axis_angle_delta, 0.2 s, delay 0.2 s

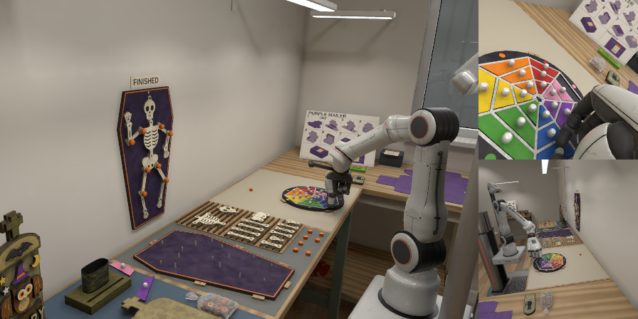R 456 -340 10, 0 1 -100, 37 -93 -1, 2, tips 24 50 153, 26 83 155, 9 64 89, -14 61 80, -31 59 72. Base. Camera -73 1176 641, 52 -81 -28, -83 -56 5

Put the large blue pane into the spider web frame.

position: 0.0 0.0 0.0; gripper: 0.6; thumb: 0.0 -0.2 0.0; index: 0.0 0.4 0.0; middle: 0.0 0.0 0.0; ring: 0.0 0.0 0.0; little: 0.1 0.0 0.0
base: 0.0 0.0 0.0
